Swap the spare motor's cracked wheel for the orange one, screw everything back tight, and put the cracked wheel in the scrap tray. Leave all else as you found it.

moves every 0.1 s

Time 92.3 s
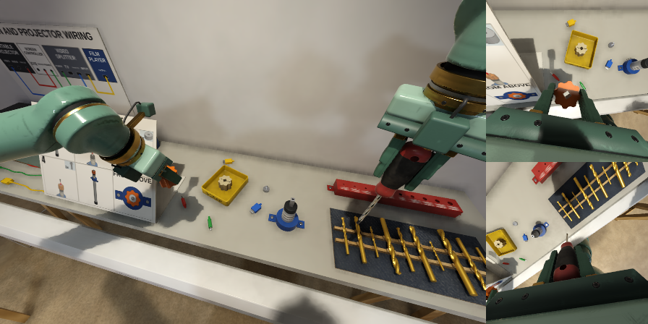C544 R560557298500600500576500435032e619507256 L460587326522591534583501445044e379544286

L552504496500510499500
L552504495500510499500
L552504495500510499500
L552505495500510499500
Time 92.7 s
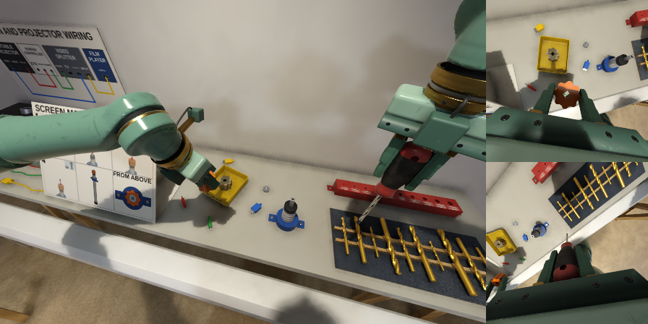C544 R560557298500600500576500435032e619507257 L480589324527591531575500434044e396546301

L551505495501510500500
L551505494501510500500
L551506493500510499500
L551508493500510499500
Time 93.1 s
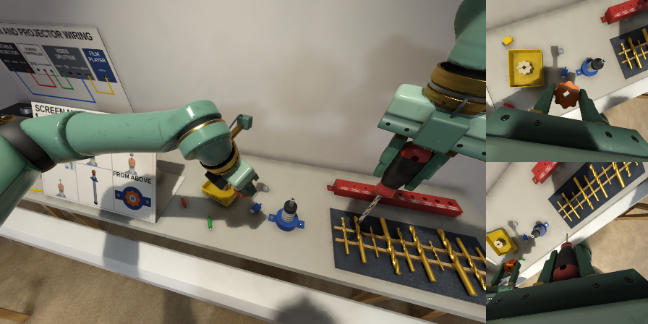C544 R560557298500600500576500435032e619507257 L505592321531591526563500422044e415548310

L551509493500510499500
L549513493500510499500
L543516494500510499500
L526511496
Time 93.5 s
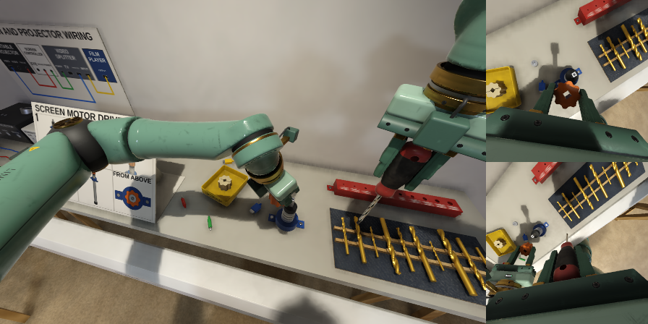C544 R560557298500600500576500435032e619507257 L526598318535591521551500414044e434552313

L507503499501502499500
L499500500
hold
hold
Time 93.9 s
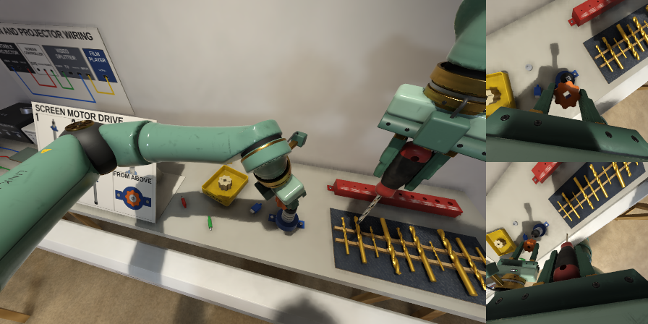C544 R560557298500600500576500435032e619507256 L528599318536591521549500413044e436553313

hold
L512499506
L522499512
L517501509
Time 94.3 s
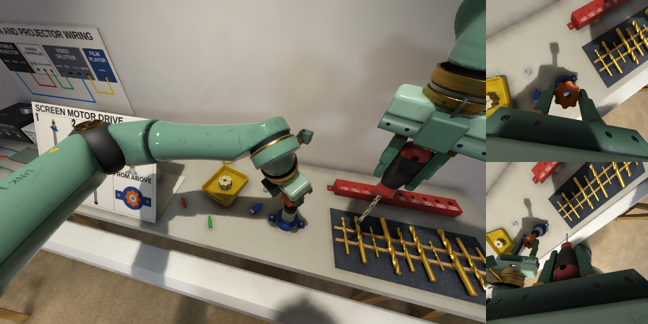C544 R560557298500600500576500435032e619507257 L533599320536591521549500413044e441553313

L506503503
L500504500
L499504499
L500505499
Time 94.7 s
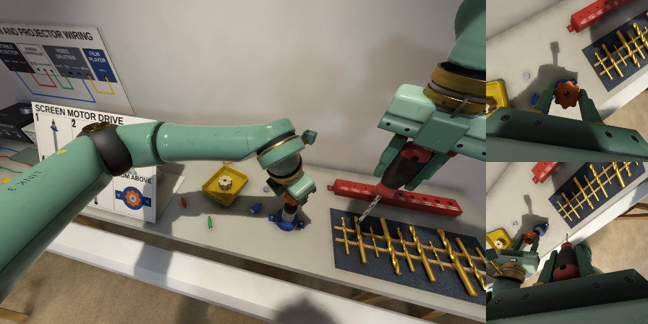C544 R560557298500600500576500435032e619507257 L534601321536591521549500413044e442554313

L500506499
L500509500
L499512499
L500512499
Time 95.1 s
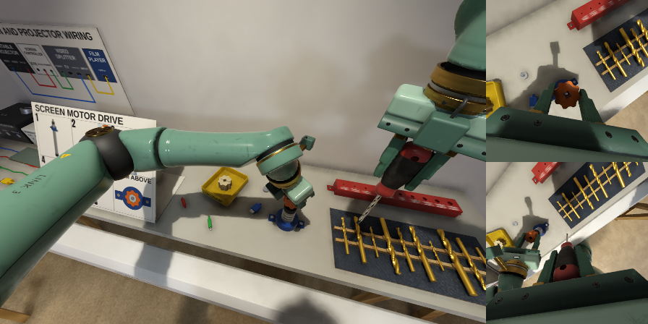C544 R560557298500600500576500435032e619507256 L534605321536591521549501413044e442556313

L500511499
L500508499
L499505499
hold
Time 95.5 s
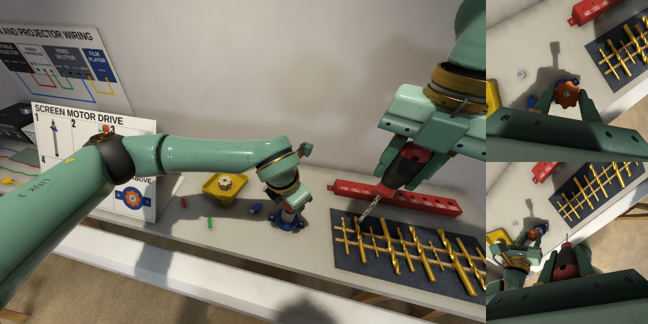C544 R560557298500600500576500435032e619507256 L534608321536591521549501413044e442558312

hold
L499502499499500500514
L499502499499500500512
L500501500
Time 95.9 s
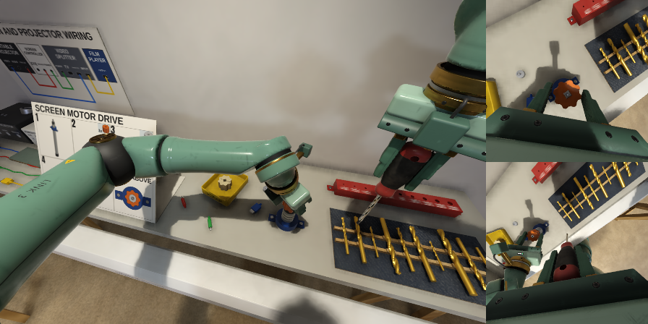C544 R560557298500600500576500435032e619507256 L534609321536591520549500413056e441559312

hold
L500497499
L500489499
L500480500
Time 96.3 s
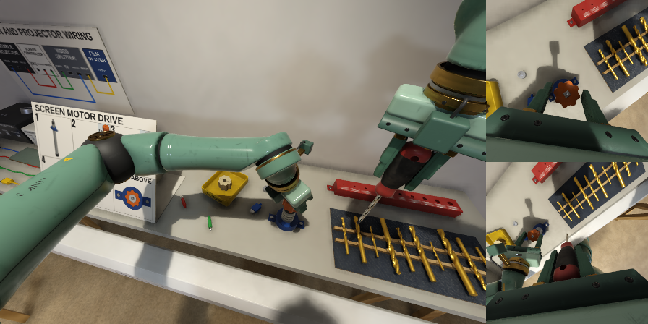C544 R560557298500600500576500435032e619507256 L534606321536591520549500413056e442558312

L500474499
L498474502
L491485519500497500500
L484501537500494501500
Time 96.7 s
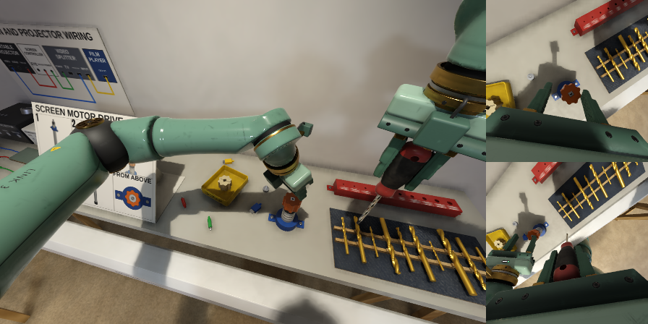C544 R560557298500600500576500435032e619507257 L533598325536591521551500414056e440552314

L481514544500493501500
L481524543500494500500
L482532539500494500500
L484538534500493500482
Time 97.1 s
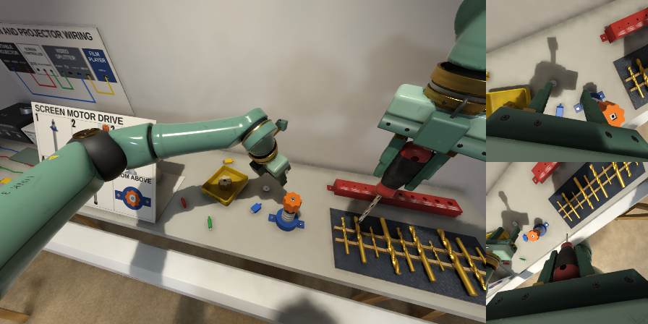C544 R560557298500600500576500435032e619507256 L524609345533591524560500420051e437556313

L489544525501493500500
L492545516501494500500
L496530507501496500500
L499510501
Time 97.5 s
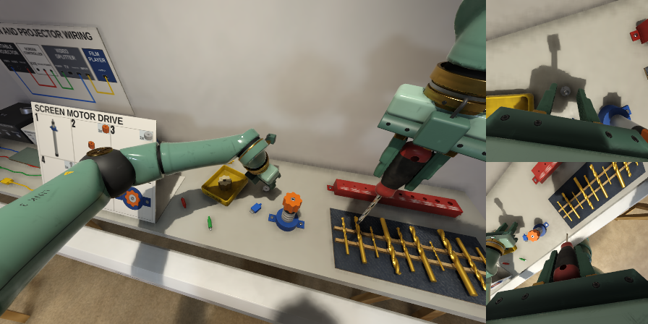C544 R560557298500600500576500435032e619507256 L522624351531591527565500424038e437565310

hold
L500500499
L500502500
L500511499
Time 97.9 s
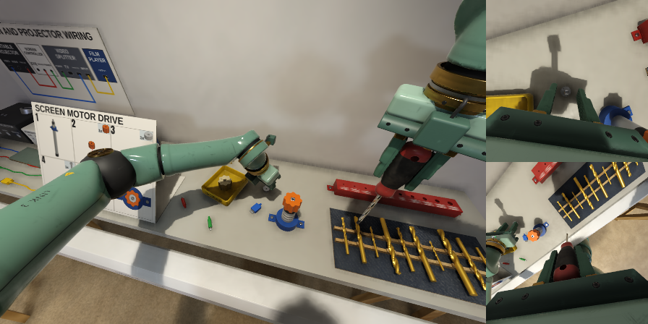C544 R560557298500600500576500435032e619507256 L522624351531591527565500424038e437566310

L500519499
L500516499
L499508500
L500503500500500500500
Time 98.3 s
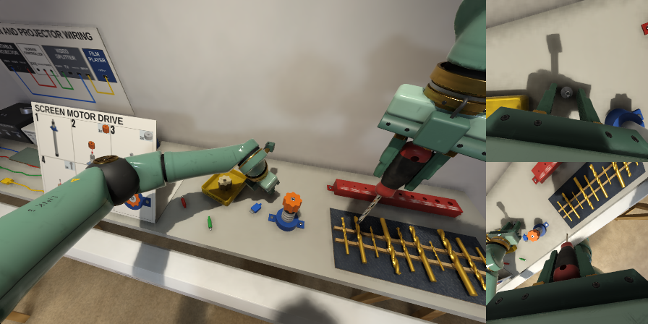C544 R560557298500600500576500435032e619507256 L522631351531591527565500424038e438569309

hold
hold
L499499500500500500462
hold
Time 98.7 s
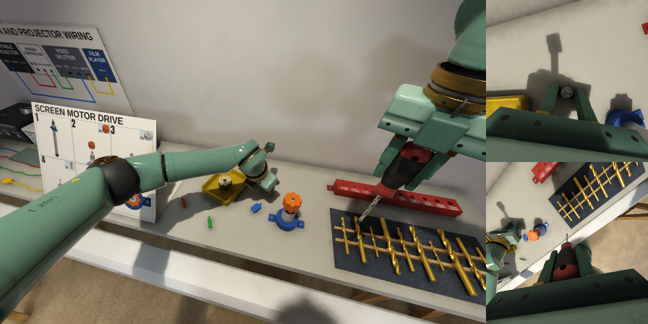C544 R560557298500600500576500435032e619507256 L522631351531591527565500424033e438569309

hold
L500499499
hold
L500496499
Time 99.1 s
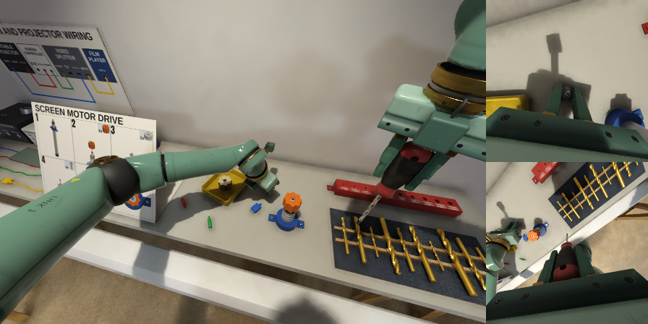C544 R560557298500600500576500435032e619507256 L522631351531591527565500424021e438569309

L500493500
L500488500
L500481499
L502471495500503500500
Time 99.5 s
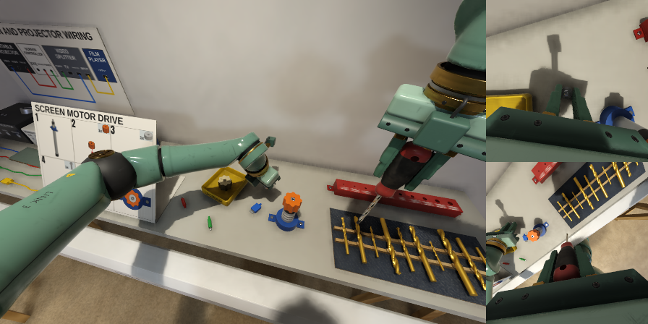C544 R560557298500600500576500435032e619507256 L522624351531591527565500424021e438566310

L504462491500507500500
L506460485500509500500
L509462479499509500500
L512465473499508500500
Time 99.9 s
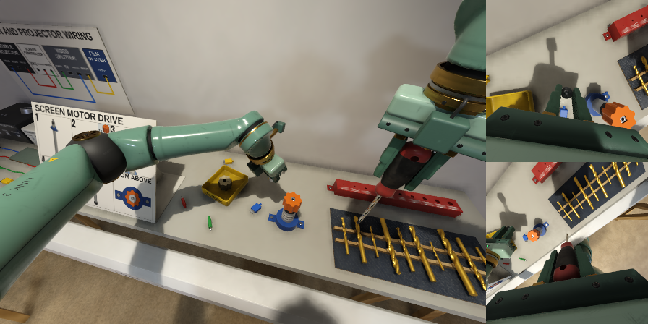C544 R560557298500600500576500435032e619507256 L525608344534591523555500417021e436558312

L514468469500508500500
L514473466500509500500
L515478464499509500500
L516486463499508500500
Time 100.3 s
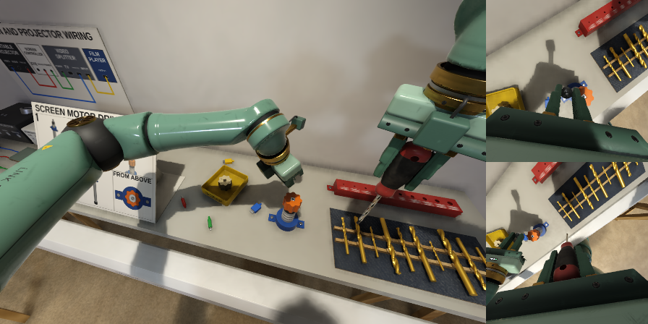C544 R560557298500600500576500435032e619507257 L531597329537591518544500410021e438551313

L515493464500508500500
L509502477500505500500
L503507492
L500506499
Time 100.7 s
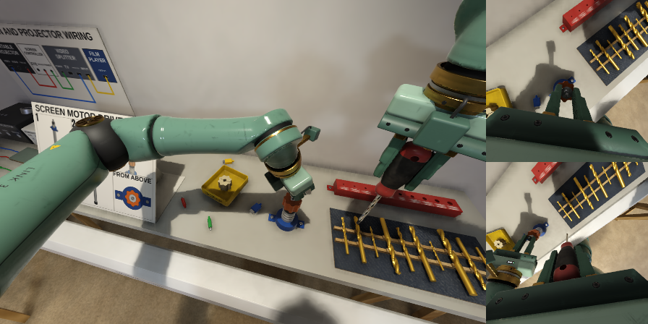C544 R560557298500600500576500435032e619507257 L534598321538591516539500408021e441551313

hold
hold
hold
L500500499
L500501499
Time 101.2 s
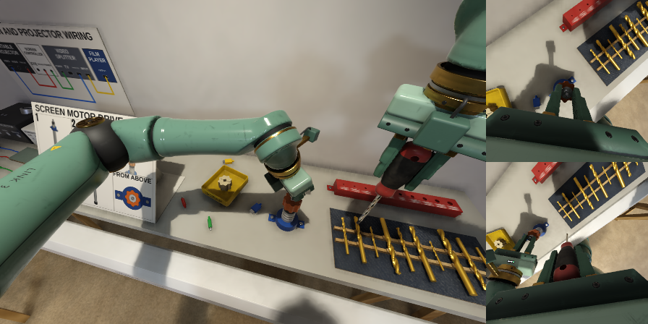C544 R560557298500600500576500435032e619507256 L534599321538591516539500408021e441551313

L500502499
L500502499
L499502499
L499502500
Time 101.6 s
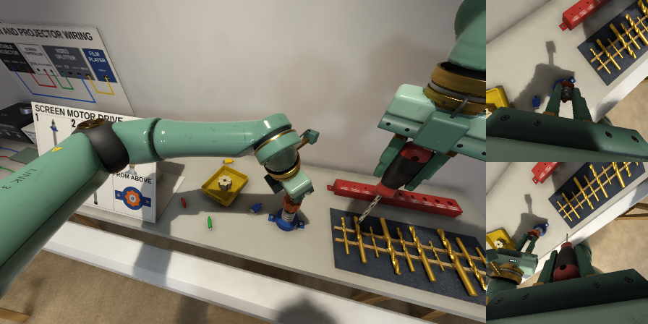C544 R560557298500600500576500435032e619507256 L534600321538591516539500408021e441552313

L500502500
L500502500
L500502500
L500503500
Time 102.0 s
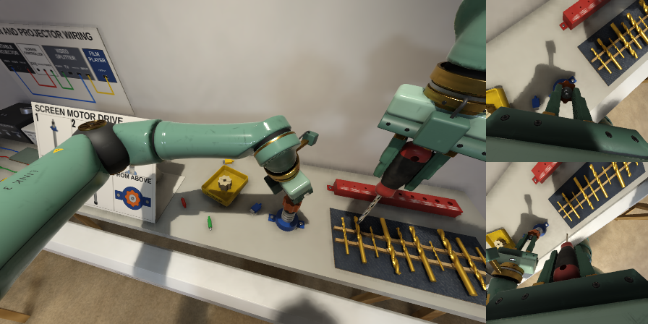C544 R560557298500600500576500435032e619507256 L534601321538591516539500408021e441553313

L500503500
L500503500
Le501505499
hold
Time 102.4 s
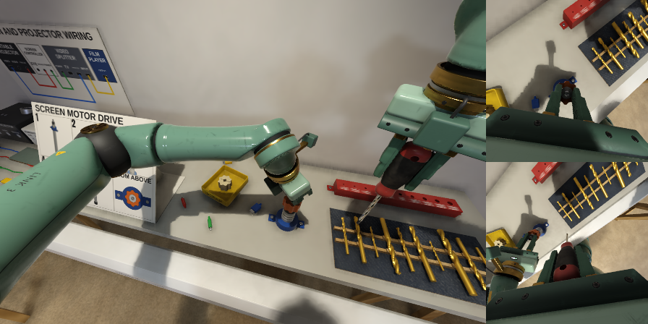C544 R560557298500600500576500435032e619507256 L534602321538591516539500408021e441554313

hold
hold
L500499499500500500517
hold
R501499499
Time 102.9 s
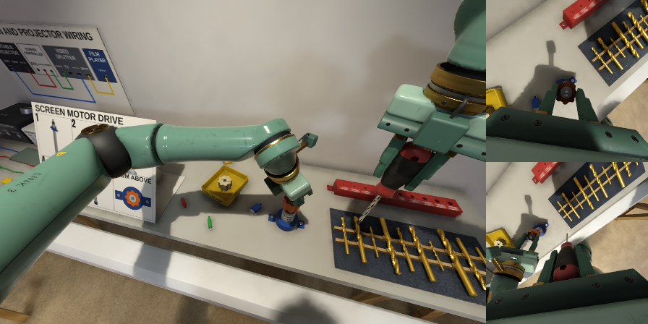C544 R560557298500600500576500435032e619507257 L534602321538591516539500408038e441555313

hold
L498497499
L494491498
R492501506500496500500 L489489496501501497500
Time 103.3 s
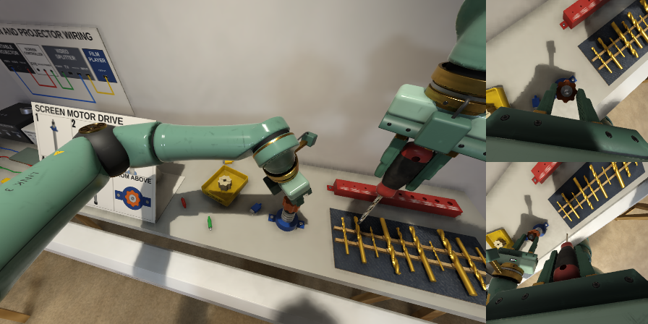C544 R560557298500600500576500435032e619507256 L533601321538591516539500408038e440554313

R480503517500488500500 L484493494504502491500
R470505525500483500500 L479500495506502486500
R467506527501482500500 L478505497507502484500
R468505526501482501500 L481508496507502484500
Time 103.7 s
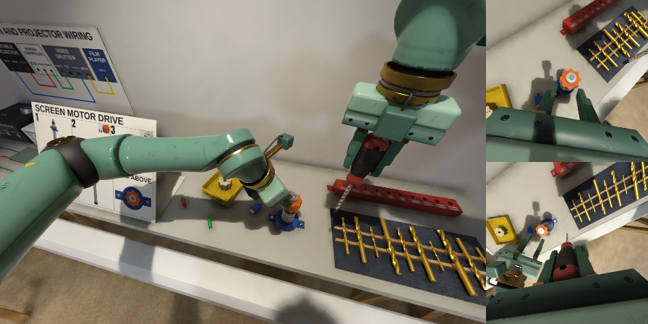C544 R550559308500600499588499453032e610506267 L525600319554582521536500407038e424561310

R470505526501481501500 L484511495506502484500
R470505527501481501500 L488510497505502488500
R468506527501481500500 L493505499
R475505521501486500500
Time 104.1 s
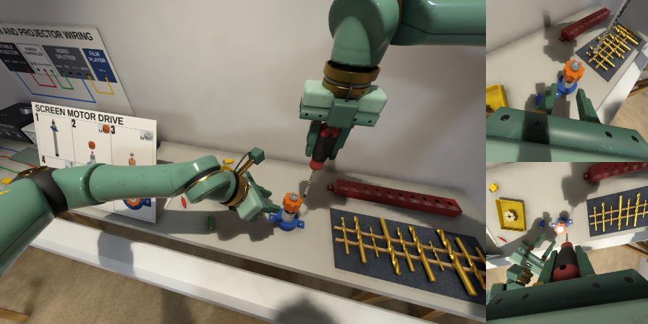C544 R537562320500600499598500479032e596506279 L520603318567570524534500406038e411570303

R489502510501493501500 L501500499
hold
hold
hold
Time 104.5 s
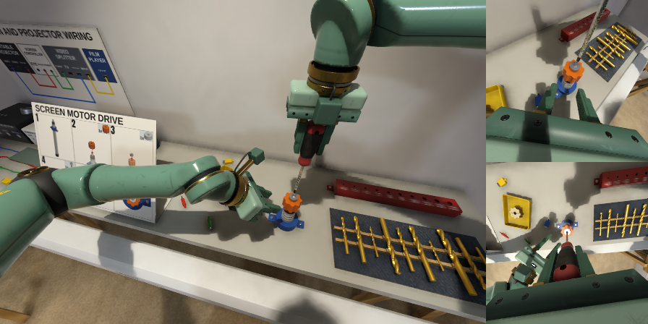C544 R534563323499600500599501486032e593506281 L520603317567570524534500406038e410570303

L499500500
hold
R500500499500499500500
R500501499500496500500
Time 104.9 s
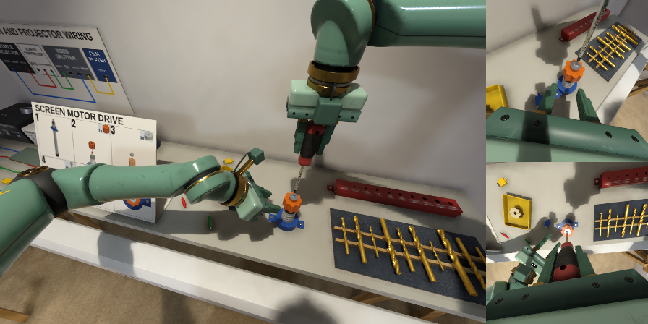C544 R534563323500600500599500486032e593506281 L520604317567570524534500406038e411570303

R500503499500495499500
R500505500
R500506500
R500505499
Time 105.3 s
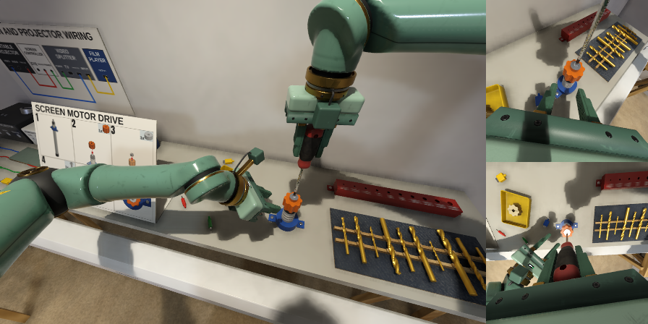C544 R534565323501600500600499490032e593507281 L520604317567570524534500406038e411570303

R500504499
hold
hold
hold
hold
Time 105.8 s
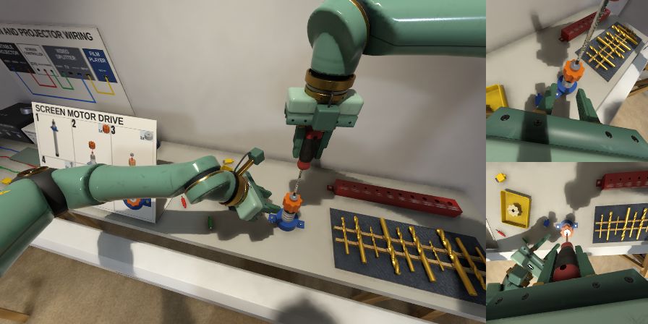C544 R534565323500600500600500490032e593508281 L520604318567570524534500406038e411570303

R500502500500522500500
R501502500500545500500
R501502500500553500500
R500502500500553500500
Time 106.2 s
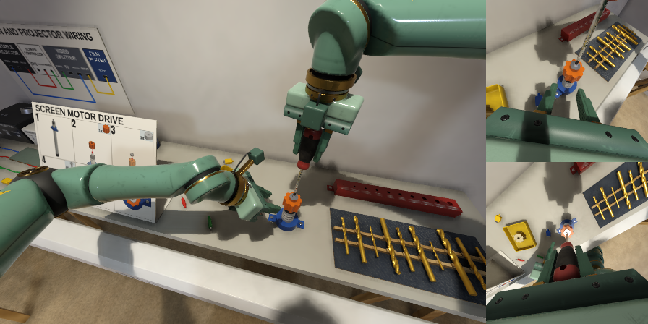C544 R534565323500600500575500434032e593508282 L520604318567570524534500406038e411570303

R500502500500553499500
R500502500500553499500
R500502500500554500500
R501502499500554500500
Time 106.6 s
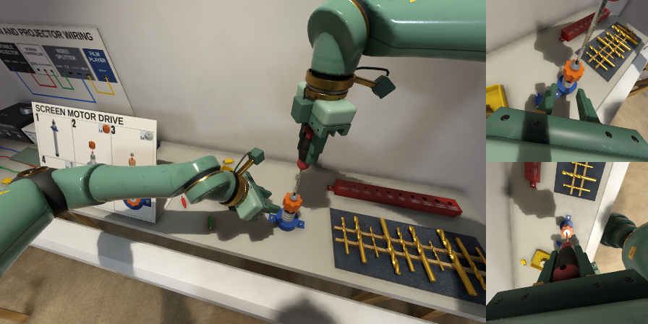C544 R534565323500600500506500400032e593510282 L520603318567570524534500406038e411570303

R500502499500553500500
R500502500500554499500
R500502500500554499500
R500502500500554499500
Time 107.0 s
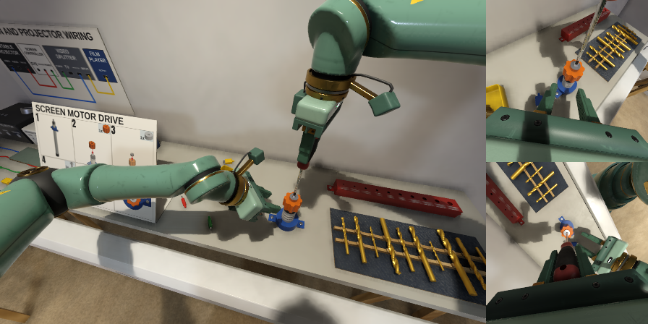C544 R534565322500600500432500427032e594511283 L520603318567570524534500406038e411570303

R500502500500554499500
R500502500500554499500
R500502499501554499500
R500502499501553499500
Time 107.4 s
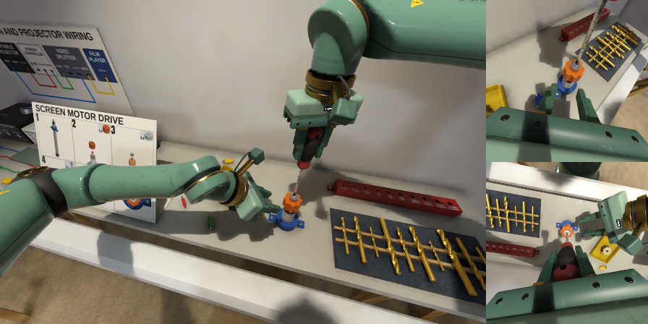C544 R534565322500600500400500497032e594513283 L520603318567570524534500406038e411570303

R501502500500553499500
R501502501500554499500
R500502500500555499500
R500502500500554499500
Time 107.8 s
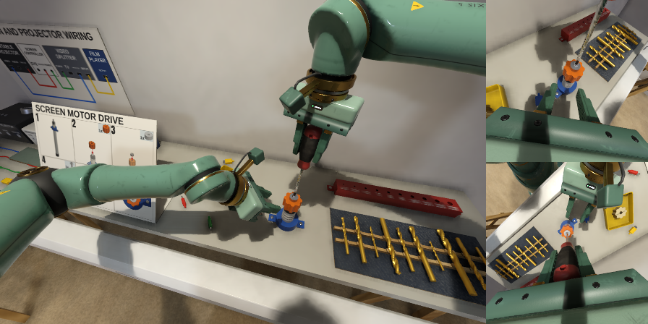C544 R534565322500600500429500570032e595515284 L520603318567570524534500406038e411570303

R500502500500553499500
R500502500500554499500
R500502500500554499500
R501501500500549499500
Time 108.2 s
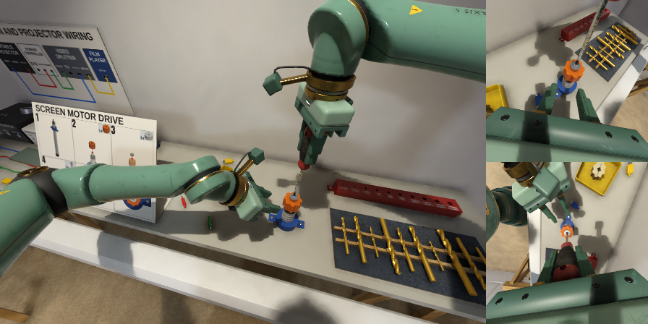C544 R534565322500600500491500600032e595518285 L520603318567570524534500406038e411570303

R501497500500525500500
R501494500500496500500
R500494499500470500500
R499497499500453500500
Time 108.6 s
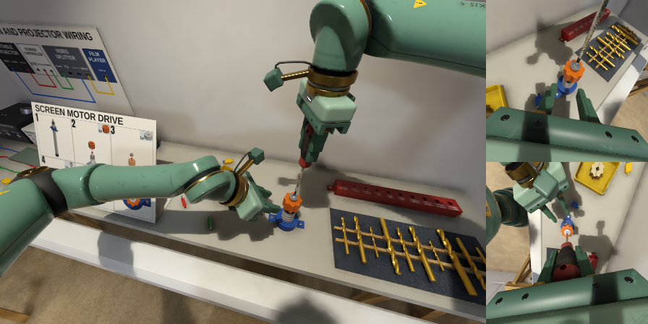C544 R534564322500600500483500598032e595517285 L520603317567570524534500406038e411570303

R500498499501446501500
R500499500501445501500
R500499500500444501500
R500500499500444500500
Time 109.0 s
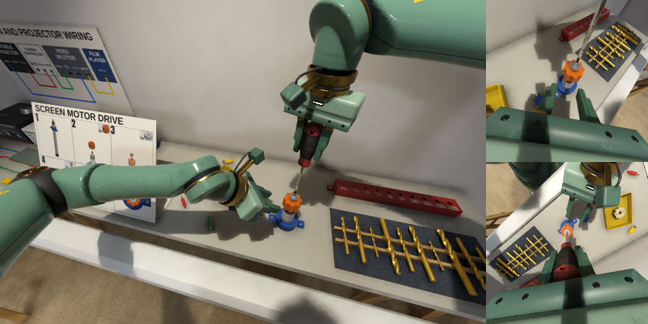C544 R534564322500600499416500554032e594514284 L520603317567570524534500406038e411570303

R500499499501444501500
R501499499501444501500
R501499499500445501500
R500500500500445501500
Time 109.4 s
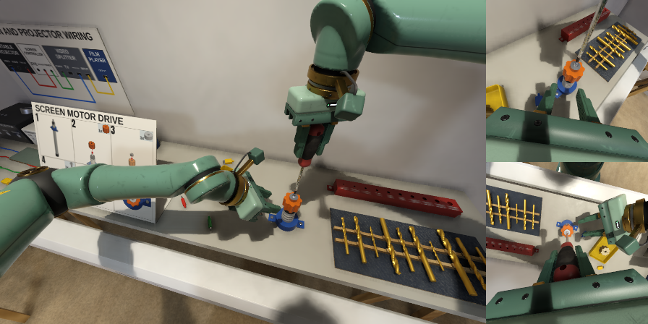C544 R534564322500600500404500474032e594512283 L520604317567570524534500406038e411570303

R499500500500445501500
R500499500500445501500
R500499500501445501500
R500499499501445501500
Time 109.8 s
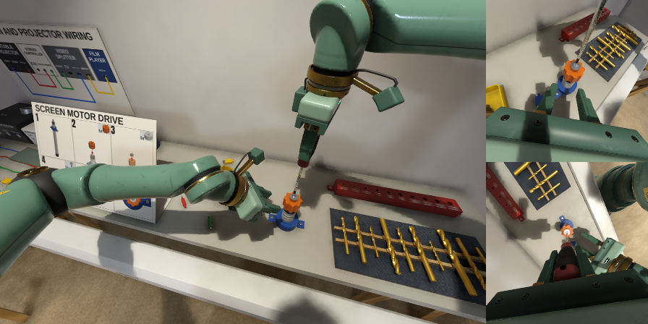C544 R534564322500600500454500411032e594510282 L520604317567570524534500406038e411570303

R500499499500444500500
R500500500500444500500
R500500500500445501500
R500499500500444501500
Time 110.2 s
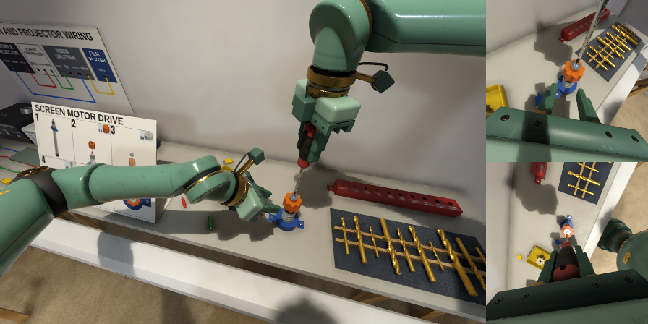C544 R534564322500600500526500403032e593508282 L520604317567570524534500406038e411570303

R500499500500445501500
R499499499500445501500
R499500499500444501500
R500500499500449500500
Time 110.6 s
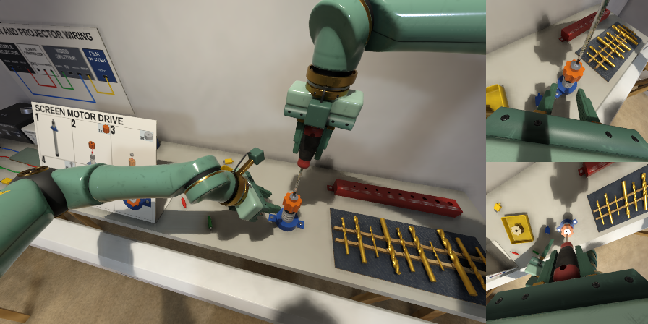C544 R534564322500600500593500463032e593507281 L520604317567570524534500406038e411570303

R500499499500468500500
hold
R500499500
R500499500500500500500
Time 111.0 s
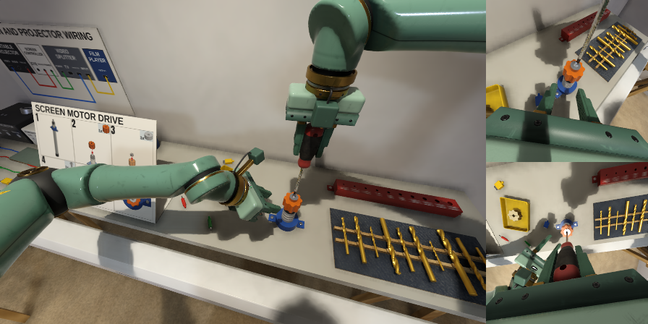C544 R534564323500600500598500481032e593507281 L520604317567570524534500406038e411570303

hold
R500500499500499500500
R500503499501494500500
R500506499501492500500
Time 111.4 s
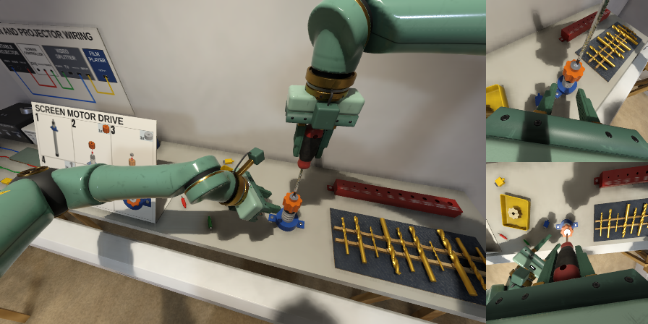C544 R534565322500600500599500487032e593507281 L520604317567570524534500406038e411570303

R500505499500514500500
R501502499500539500500
R501502500499551500500
R500502500499554500500
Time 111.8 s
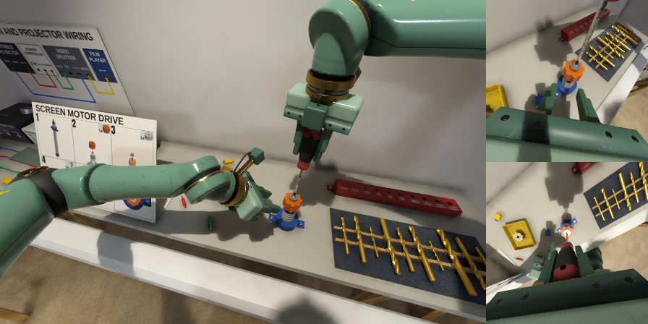C544 R534565323500600500577500436032e593508282 L520604318567570524534500406038e411570303

R500502499500554499500
R500502499500554499500
R500502499500555500500
R500502499500554500500
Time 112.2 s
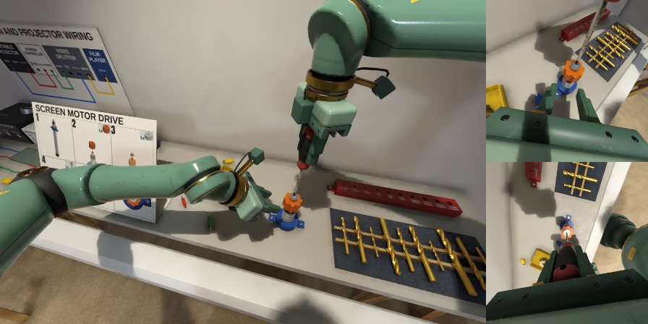C544 R534565322500600500507500400032e594509282 L520604318567570524534500406038e411570303

R500502499500553500500
R500502500500554500500
R500502500500554500500
R500502500500555500500
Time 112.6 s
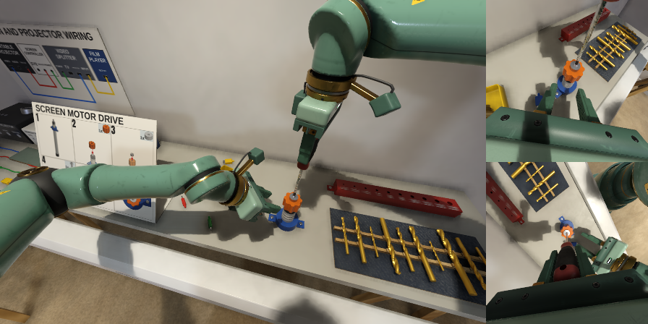C544 R534566322500600500433500426032e594511283 L520603318567570524534500406038e411570303

R500502500500554499500
R500502500500554499500
R500502500500555499500
R500502500500554499500
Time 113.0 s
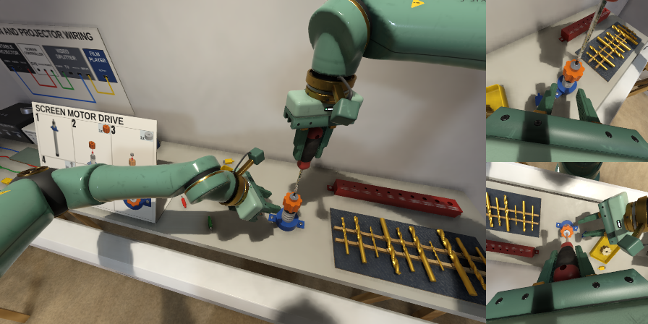C544 R534566322500600500400500496032e595513283 L520603318567570524534500406038e411570303

R500502500500554499500
R500502500500554499500
R500502500500555499500
R500502500500555499500
